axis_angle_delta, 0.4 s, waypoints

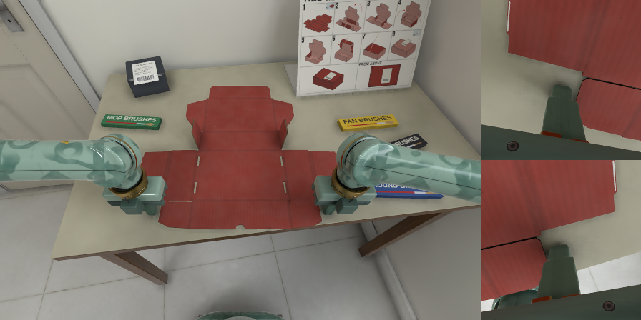R 385 -212 12, 0 0 -100, 0 -100 0, 0. L 384 215 12, 0 -1 -100, 0 -100 1, 0. Base. Head 0 55. Camera 157 0 543, 57 0 -82, 0 -100 0

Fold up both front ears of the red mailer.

right position: 0.0 1.4 -0.1; rotation: 0.79 0.34 -0.52 0.1
left position: 0.0 -1.4 -0.1; rotation: -0.97 0.11 -0.23 0.3; gripper: 0.0
base: 0.0 0.0 0.0
head: 0.2 0.0
